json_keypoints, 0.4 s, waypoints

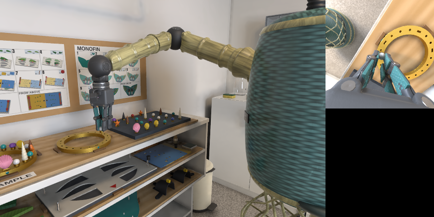R 723 -78 918, 0 0 -100, 98 -21 0, 15. Base. Camera 332 661 1162, 19 -96 -21, -98 -20 0
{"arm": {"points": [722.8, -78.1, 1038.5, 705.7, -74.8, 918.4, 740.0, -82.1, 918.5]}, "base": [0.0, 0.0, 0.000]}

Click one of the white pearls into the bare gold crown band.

{"arm": {"points": [724.2, -78.5, 1028.5, 715.0, -75.9, 908.4, 734.6, -80.1, 908.5]}}
